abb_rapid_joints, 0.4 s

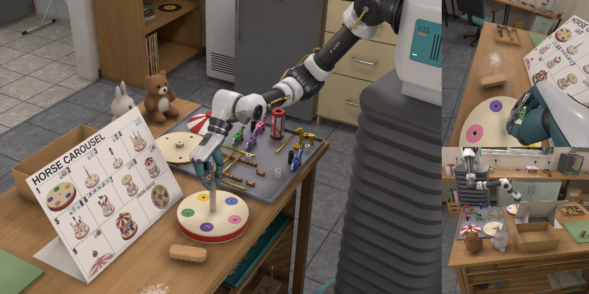R joints 2 34 102 36 -60 29, 479 -364 926, 8 33 -94, 96 -27 -1, 3, tips 14 34 124, 15 62 126, 7 44 65, -10 41 58, -21 40 52. Torso joints 455. Base. Camera 1430 497 1860, -64 -56 -54, -66 75 0
MoveAbsJ [1.7,33.9,101.7,36.3,-60.5,28.5], vmax, fine, tool0;
g_MoveTo 3.4;
Set_thumb [14.3,34.2,124.0];
Set_index [15.3,61.7,125.6];
Set_middle [6.7,43.6,65.3];
Set_ring [-9.5,40.8,57.8];
Set_little [-21.1,39.8,52.4];
Set_torso [454.8];
Set_base [0.0,0.0,0.0];

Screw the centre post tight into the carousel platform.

MoveAbsJ [3.5,14.4,102.3,-10.5,-72.4,69.4], vmax, fine, tool0;
g_MoveTo 0.0;
Set_thumb [17.9,47.6,119.9];
Set_index [18.4,44.9,120.4];
Set_middle [6.8,45.0,63.2];
Set_ring [-10.3,42.5,55.8];
Set_little [-21.3,41.0,50.8];
